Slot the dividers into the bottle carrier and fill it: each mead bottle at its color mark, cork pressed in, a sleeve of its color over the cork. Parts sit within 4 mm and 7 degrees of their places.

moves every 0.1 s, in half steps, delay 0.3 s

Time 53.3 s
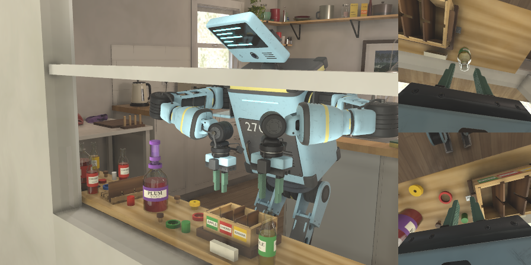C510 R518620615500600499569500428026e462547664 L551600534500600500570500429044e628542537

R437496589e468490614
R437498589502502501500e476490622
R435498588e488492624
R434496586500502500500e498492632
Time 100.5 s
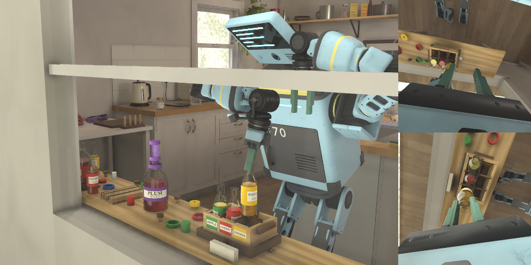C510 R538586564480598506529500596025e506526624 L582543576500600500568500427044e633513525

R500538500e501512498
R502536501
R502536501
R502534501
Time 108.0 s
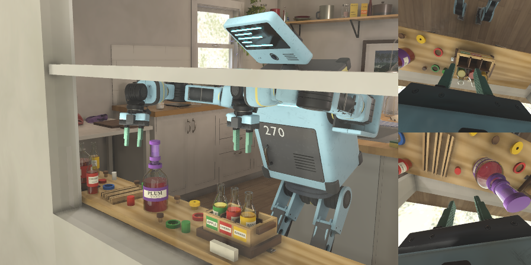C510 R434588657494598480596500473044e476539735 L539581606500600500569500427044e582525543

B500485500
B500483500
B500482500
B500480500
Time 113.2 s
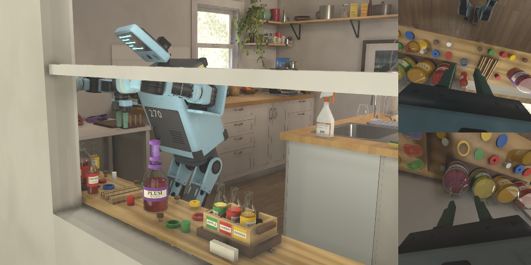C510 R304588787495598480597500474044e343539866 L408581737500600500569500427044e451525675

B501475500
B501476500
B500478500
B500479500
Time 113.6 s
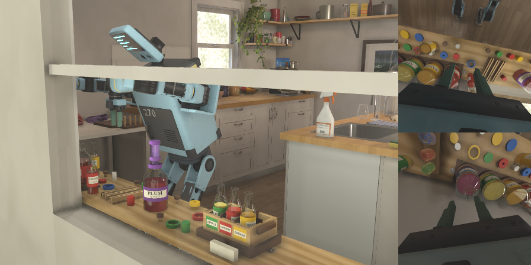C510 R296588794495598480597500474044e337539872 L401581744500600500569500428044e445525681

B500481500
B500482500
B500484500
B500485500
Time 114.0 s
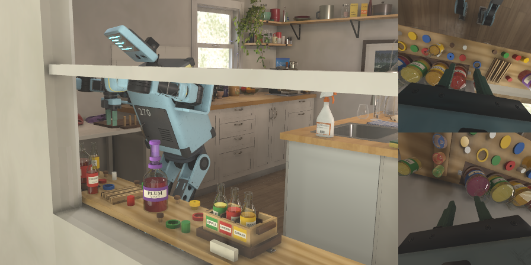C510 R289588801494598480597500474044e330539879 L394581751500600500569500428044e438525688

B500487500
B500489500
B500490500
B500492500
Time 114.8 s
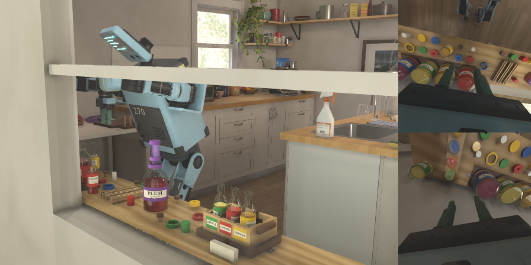C510 R281588809494598480597500474044e322539887 L386581759500600500569500428044e430525696

hold
hold
hold
hold
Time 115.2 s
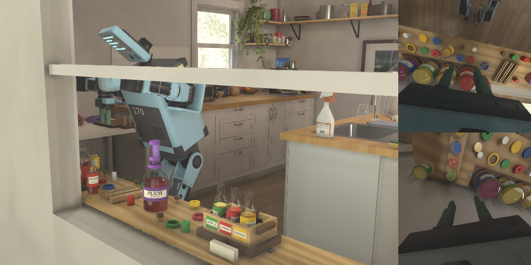C510 R280588810494598480597500474044e321539888 L385581760500600500569500428044e429525697

R476504517 L480514512
R450508534 L458528524500498500500
R430514548 L442542533
R421514553 L437548535500498500500
R419516554 L443554531499498502500
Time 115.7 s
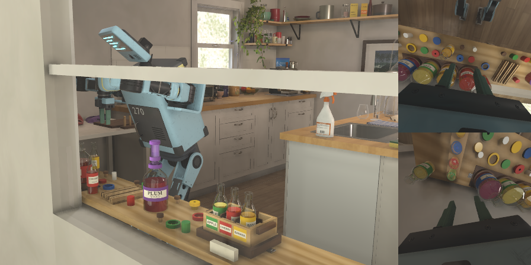C510 R279588811494598480597500474044e321539888 L384582761500600500569500428044e428525698

R419518554 L456556526499498502500
R427526549 L469548518
R439534541 L481536510500498500500
R456536530e489502479 L491520505
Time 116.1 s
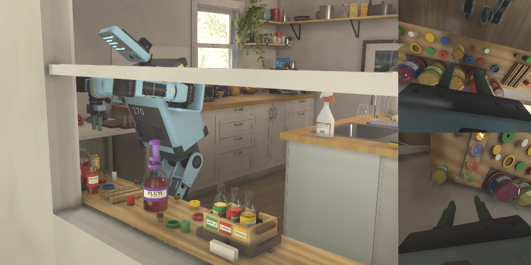C510 R260592824495598480597500474044e320541886 L370593769500600500570500429044e416534709

R472532517
R486518508
hold
hold
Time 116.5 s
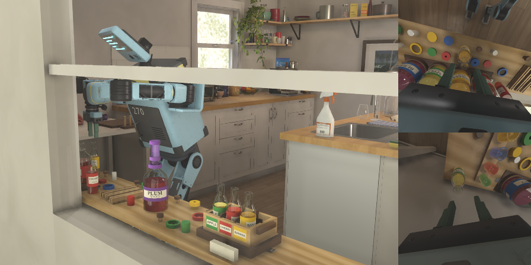C510 R249598831495598480597499474044e318541882 L366600771501600500571499430044e414537711

hold
hold
R498522506 L499522497
R496542509 L500542496
R498548506 L499548497
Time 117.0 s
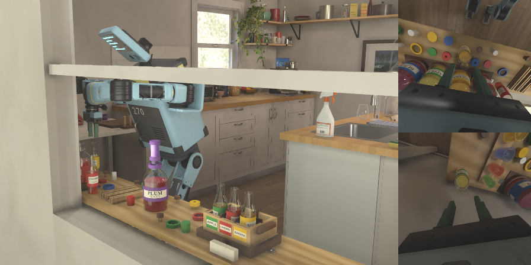C510 R247600832495598480597500474044e317542881 L366600771500600500571500430044e414537711

R499538502 L499538497
R500534500 L500532500
R500530500 L502528501
R500518500 L500518500
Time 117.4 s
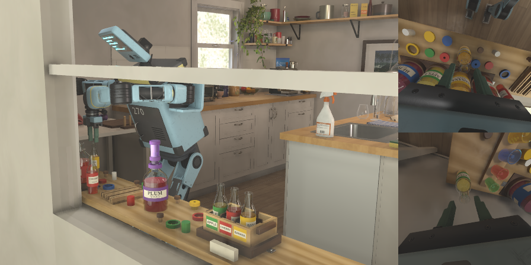C510 R247608833495598480597500474044e317544880 L366608770501600500571500430044e414541711

L500506500
hold
hold
hold
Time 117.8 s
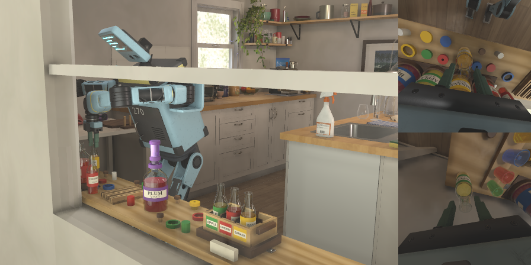C510 R247613833495598480597500474044e317546880 L366612770501600500571500430044e413544712

R500500500500500500468 L500500500500500500468
hold
hold
hold
hold
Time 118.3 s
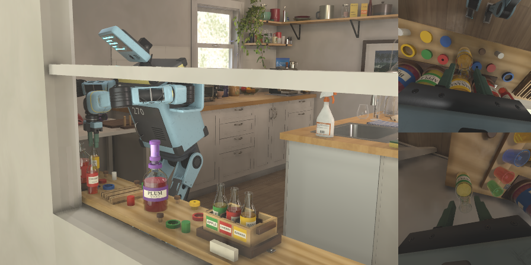C510 R247613833495598480597500474037e317546880 L366612770500600500571500430031e413544712

hold
R505482498 L504484495
R515454495 L513458488e513468484
R529424492 L528434477
R544406492 L545424462
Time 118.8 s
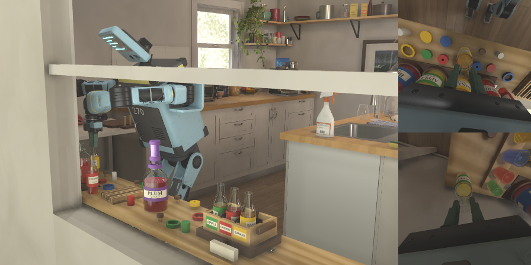C510 R247613833495598480597500474024e317546880 L366612770500600500571500430025e413544712

R556404488 L560432451
R564410484 L568444441
R576426482 L574456437
R588444479 L575462435500500500500
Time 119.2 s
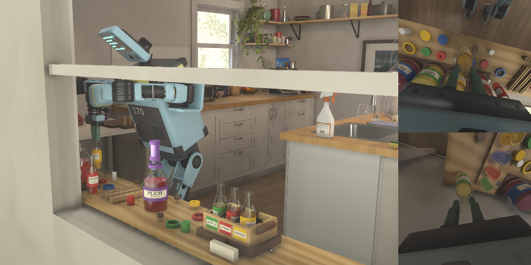C510 R253600832495598480597500474024e320542886 L372601765500600500571500430025e419536705

R598466476 L577464436e587480442
R605482474 L578464434e594478447
R606498475 L575464435e595482456
R606512475 L571466440e594488462
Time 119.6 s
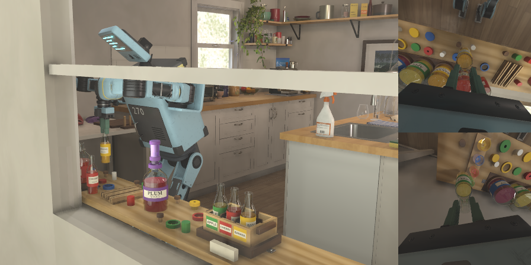C510 R268584828494598480597501474024e325540894 L387591752500600500571500429025e434530692

R597532478501498498500 L561472449e584492471
R581550480 L545480462e566494481
R562554485 L525484475e540496490
R542550491 L511494489e519498495
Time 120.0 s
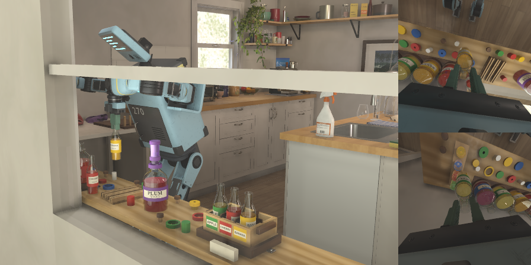C510 R293584822494598480597501474024e330542902 L405583737500600500571500430025e459527680

R523532496
R509512499
R503500499
hold
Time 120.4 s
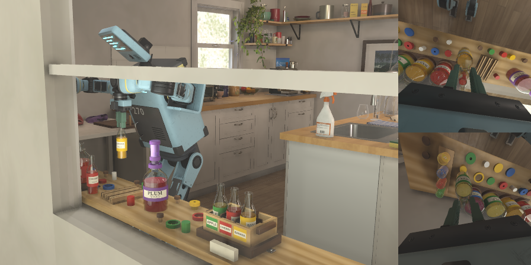C510 R305595819495598480597500475024e332543903 L410581733500600500571500429025e464526679

hold
hold
hold
R502498501 B500502500
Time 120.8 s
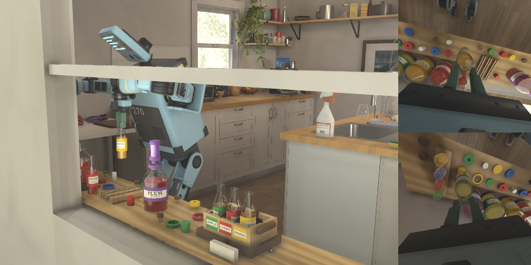C510 R306596819495598480597500475024e332543903 L409581733500600500571500430025e464526679

B500504500
B500506500
B500507500
B500509500
B500511500
B500513500
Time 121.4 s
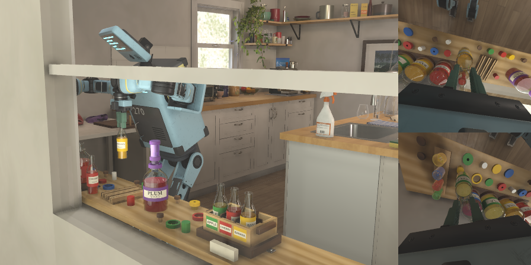C510 R307596818495598480597500475024e333543902 L410581732500600500571500429025e465526678

B500515501
B500517501
B500519500
B500520500
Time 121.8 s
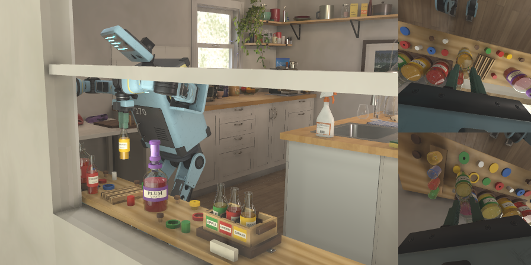C510 R310596815495598480597500475024e336543899 L414581729500600500571500430025e468526675

B499522500
B499523500
B500525500
B500527501
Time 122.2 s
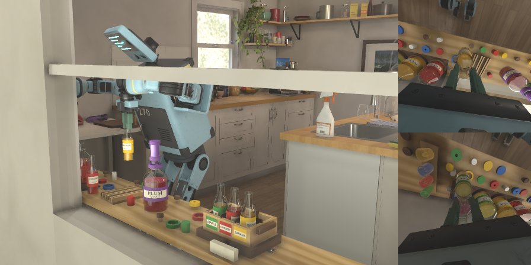C510 R315596809495598480597500475024e341543893 L419581723500600500571500430025e474526669

B500528501
B500529501
B500531500
B500532500
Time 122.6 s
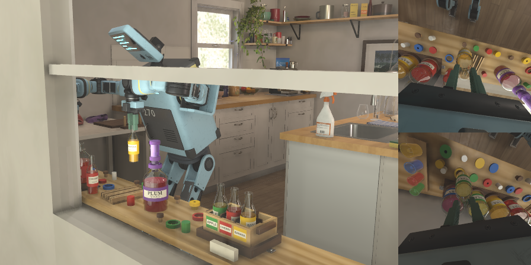C510 R324596801495598480597500475024e351543884 L428581714500600500571500430025e484526659

B500533500
B499535501
B499536501
B500536501
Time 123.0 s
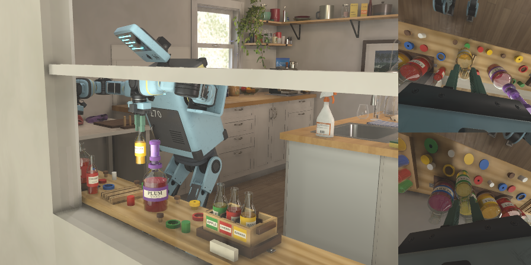C510 R334596791495598480597500475024e361543874 L438581705500600500571500430025e494526650

B500537500
B500538500
B500539501
B499540501
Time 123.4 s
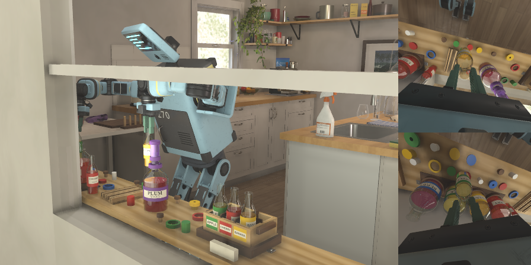C510 R343596781495598480597500475024e369543866 L448581696500600500571500430025e502526642

B499540501
B500540500
B500541500
L500498500 B500541501
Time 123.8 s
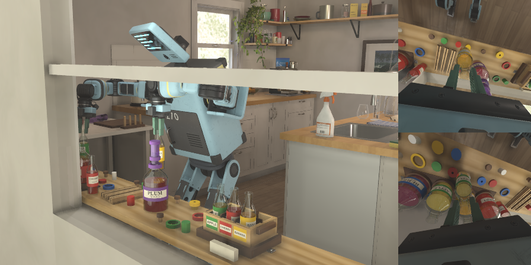C510 R357596768495598480597500476024e384543851 L461581682500600500571500430025e518526627

B500541501
B500541501
B499541500
B499541501
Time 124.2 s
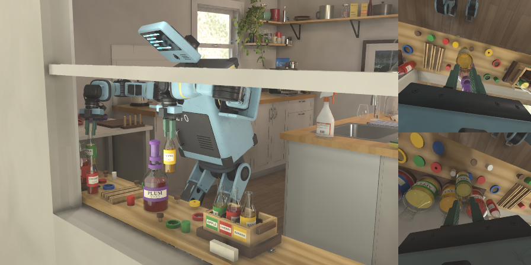C510 R368596757495598480597500476024e393543841 L472581671500600500572500430025e527526618

B500541501
B500541501
B500541500
B499540500
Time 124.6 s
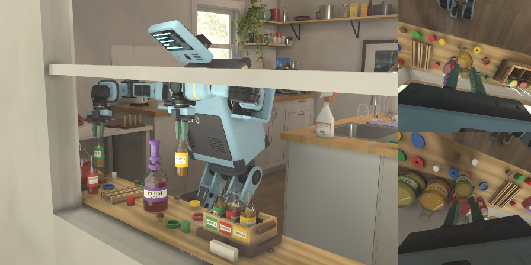C510 R382596743495598480597500476024e409543825 L487581658500600500572500430025e544526602

B499540500
B500539501
B500538501
B500537501
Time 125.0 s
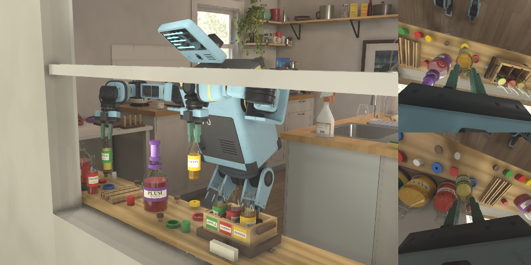C510 R393596732495598480597500476024e418543816 L498581647500600500572500430025e553526593

B500537500
B500536500
B499535501
B499534501
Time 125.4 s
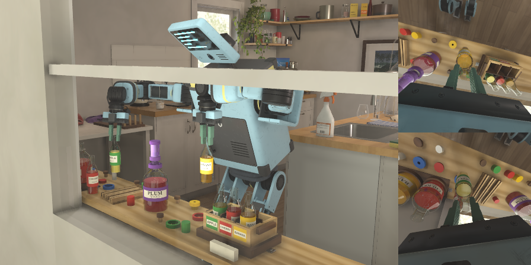C510 R406596718495598480597500476024e432543802 L511581634500600500572500431025e568526579

B500532501
B500531500
B500530500
B500528500
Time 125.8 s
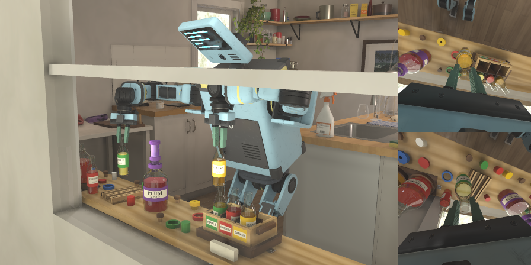C510 R417596708495598480597500476024e443543791 L523581623500600500572500431025e579526569

B500527501
B500526501
B500524500
B499523500
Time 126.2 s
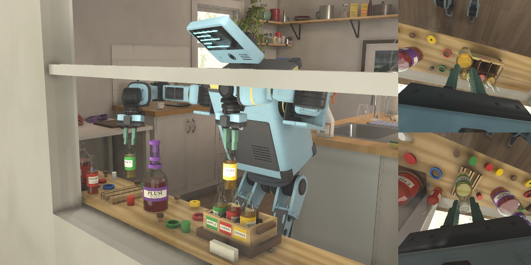C510 R425596700495598480597500477024e450543785 L531581615500600500572500431025e586526562

B499521500
B500519501
B500517500
B500516500
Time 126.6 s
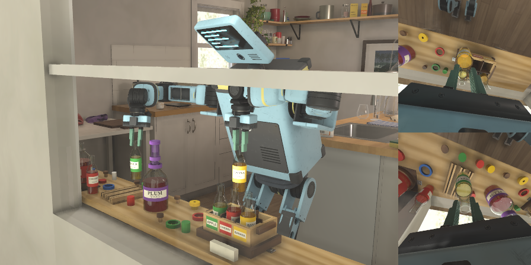C510 R433596692495598480597500477024e457543777 L538581608500600500572500431025e594526555

B500514500
B500512501
B500510500
B500508500
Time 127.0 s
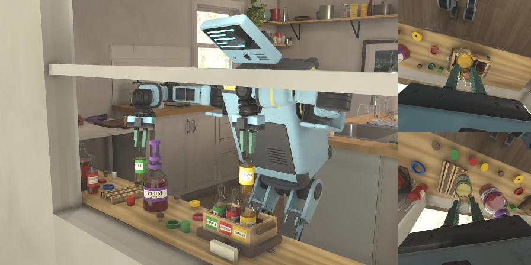C510 R439596687495598480597500477024e464543771 L544581602500600500572500431025e600526549

B500506500
B500505500
hold
hold
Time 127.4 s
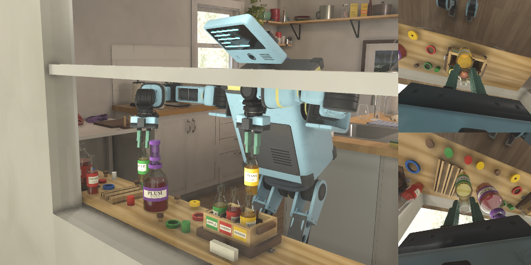C510 R442596684495598480597500477024e466543768 L547581599500600500572500431025e603526546

hold
L502496477
L507492449
L510492425
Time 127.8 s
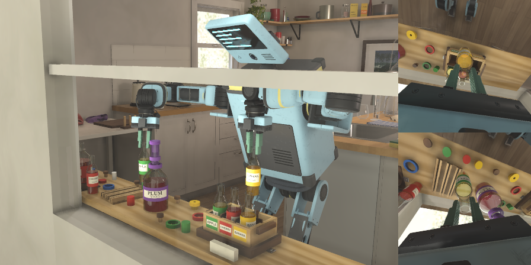C510 R443596683495598480597500477024e467543768 L548581599500600500572500431025e604526546

L511496416
L511506423
L508514435
L506520451
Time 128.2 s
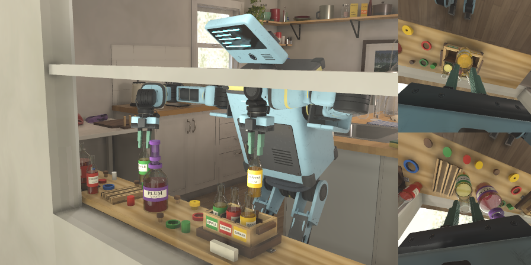C510 R443596683495598480597500477024e467543768 L549580589500600500572500431025e611528544

L505522470e515510500
L501514487e506500500
hold
L500496500
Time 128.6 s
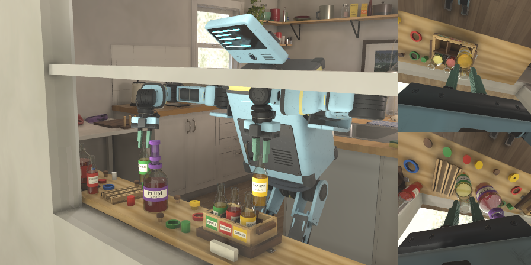C510 R443596683495598480597500477024e467543768 L551584574500600500572500431025e621532543

hold
hold
hold
hold
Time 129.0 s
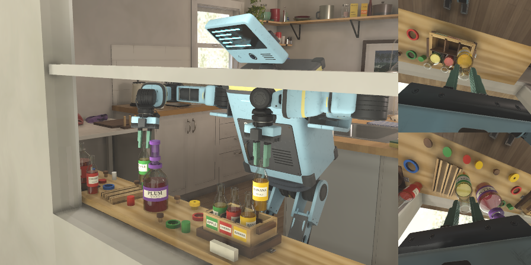C510 R443596683495598480597500477024e467543768 L551585573500600500572500431025e622532543

L500508500
L502518501
L502528501
L502532501
L502536501
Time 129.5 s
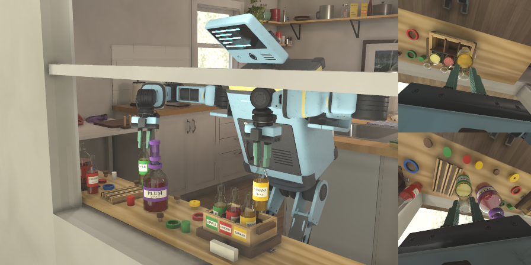C510 R443596683495598480597500477024e467543768 L551586573500600500572500431025e622532543

L501536503
L500536500
L500536500
L500536500
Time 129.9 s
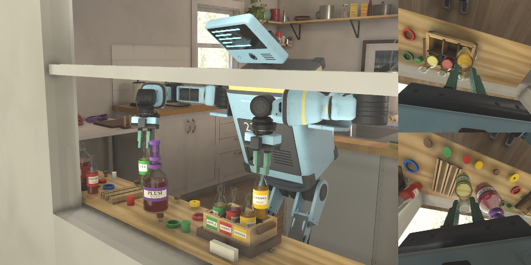C510 R443596683495598480597500477024e467543768 L551593573500600500572500431025e622536543

L502534501
L500534500
L502534501e496510500
L502532501
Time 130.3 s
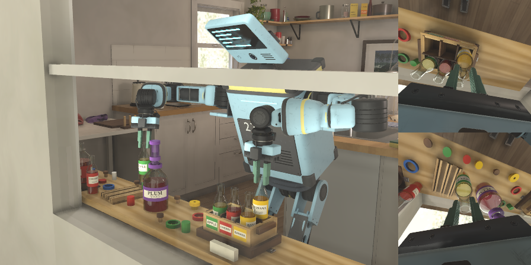C510 R443596683495598480597500477024e467543768 L551602573500600500572500431025e621541542

L500526500
L500514500
hold
L502506501
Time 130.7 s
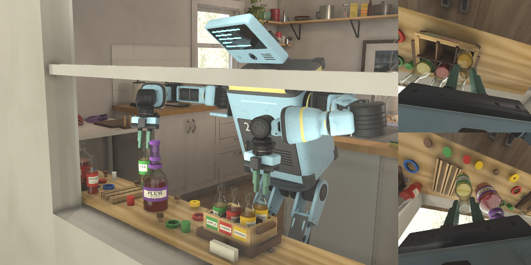C510 R443596683495598480597500477024e467543768 L551609573500600500572500431025e621543542

hold
hold
L500498500
hold
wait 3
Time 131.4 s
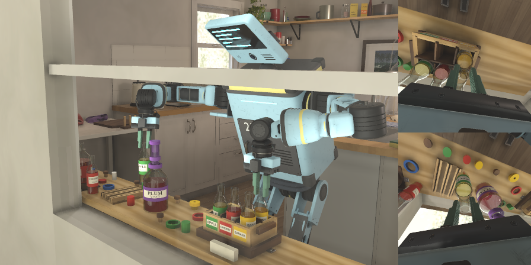C510 R443596683495598480597500477024e467543768 L551610573500600500572500431025e621544542

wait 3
L500500500500500500519
L500504500
L502508501
hold
L500502500
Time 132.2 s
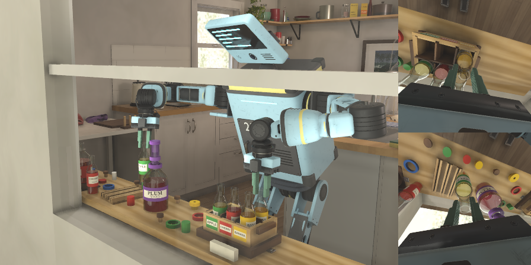C510 R443596683495598480597500477024e467543768 L551610573500600500572500431038e621544542

hold
R506492500 L500492500
R532476500 L500466500
R558460495 L500442496
R577446479 L496442477
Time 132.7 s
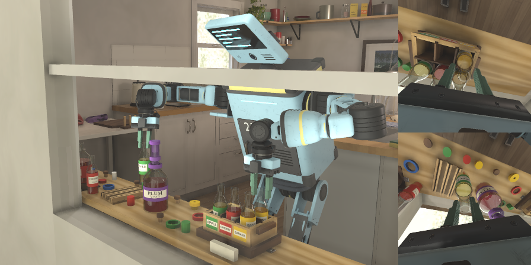C510 R443596683495598480597500477024e467543768 L551611573500600500572500431044e620544542

R582440461 L493458458
R581438446 L492480450
R578440438 L492496456
R576448431 L494502476
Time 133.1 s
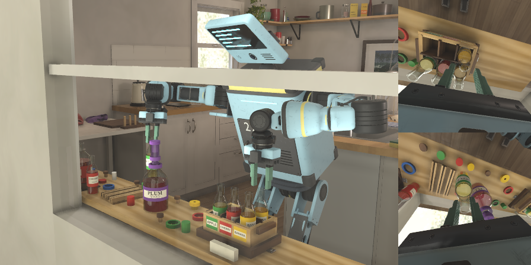C510 R456587680495598480597500477024e465542766 L551600570500600500572500431044e622540542

R577456425e449458400
R577472419e455456386 L500500500
R576486416498500499500e465462377
R575500413e474470369
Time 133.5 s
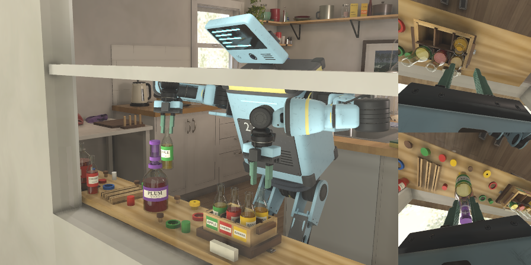C510 R470576669495598480597501476024e457537753 L549599563500600500572500431044e623540542

R574504411e483470367
R572508410e497474366 Le500494500
R570508409e507478367
R570506409e518480372
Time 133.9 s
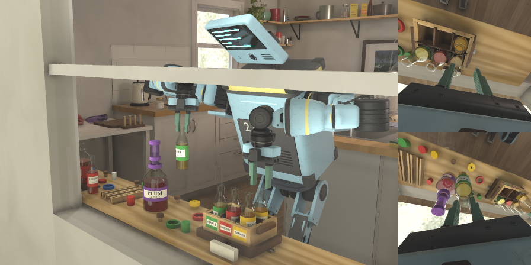C510 R486573651495598480597501476024e449529727 L549599563500600500572500431044e623540542

R568508409501500498500e528490374
R566508408e535494383
R567510410e543496390
R567508410e552496396
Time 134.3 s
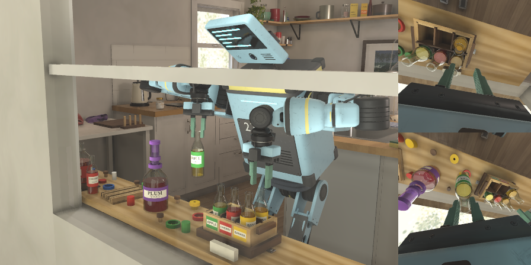C510 R501575632494598480597501476024e450524698 L549599563500600500572500431044e623539542

R565512412e554500405
R559520416e555510414
R551528425e552514428
R536532446
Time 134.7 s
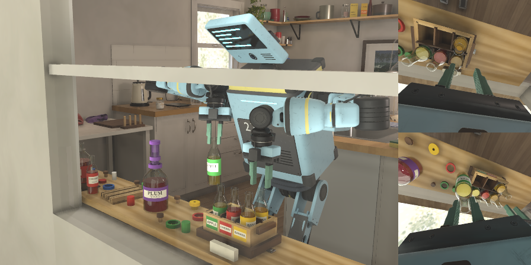C510 R517578610495598480597500476024e463523668 L549599563500600500572500431044e623539542

R521532468
R508520486
hold
hold
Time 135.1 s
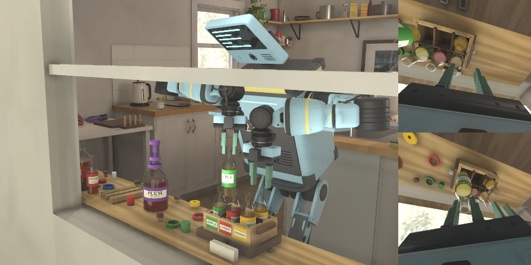C510 R526583597495598480597501476024e471526657 L549599563500600500572500431044e623539542

hold
hold
hold
hold
